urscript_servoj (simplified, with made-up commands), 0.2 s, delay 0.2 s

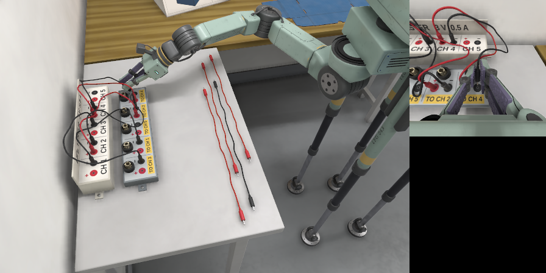R joints 69 89 -78 106 -120 56 40, 891 -120 74, 83 7 -56, 8 -100 0, 10. Torso joints 571. Base. Camera 728 667 772, -7 -61 -79, -99 12 0
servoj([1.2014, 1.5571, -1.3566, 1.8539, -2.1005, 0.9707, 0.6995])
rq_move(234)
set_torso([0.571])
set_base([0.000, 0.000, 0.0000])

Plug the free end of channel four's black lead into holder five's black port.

servoj([1.2130, 1.5391, -1.3713, 1.8722, -2.1244, 0.9645, 0.7085])
rq_move(238)
set_base([0.000, 0.000, 0.0004])
